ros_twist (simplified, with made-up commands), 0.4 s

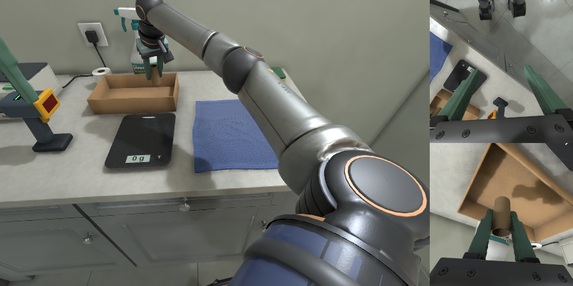R 672 -410 1002, 41 -11 -90, 27 96 0, 28. L 347 -25 1220, 0 0 -100, 0 100 0, 80. Camera 93 -61 1320, 47 -53 -71, -75 -66 0

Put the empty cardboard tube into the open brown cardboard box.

right_twist: {linear: {x: -0.001, y: 0.000, z: -0.130}, angular: {x: 0.00, y: 0.00, z: 0.00}}
right_gripper: {position: 0.026}
left_twist: {linear: {x: 0.000, y: 0.000, z: 0.000}, angular: {x: 0.00, y: 0.00, z: 0.00}}
left_gripper: {position: 0.080}
